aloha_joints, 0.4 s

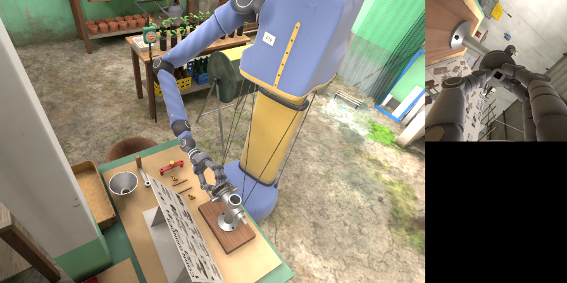R joints 36 38 -74 102 1 13 13, 700 136 1038, 32 95 0, -49 16 85, 16, tips 0 -19 176, 15 20 177, -15 18 177. Torso joints 919. Base. Camera 1257 467 1964, -57 -39 -72, -64 76 9
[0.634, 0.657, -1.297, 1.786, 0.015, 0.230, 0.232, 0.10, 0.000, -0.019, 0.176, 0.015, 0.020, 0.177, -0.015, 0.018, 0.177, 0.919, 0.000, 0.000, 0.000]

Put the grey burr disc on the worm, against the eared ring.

[0.638, 0.637, -1.297, 1.774, 0.012, 0.223, 0.230, 0.01, 0.000, 0.001, 0.167, 0.015, 0.005, 0.171, -0.015, 0.003, 0.171, 0.919, 0.000, 0.000, 0.000]
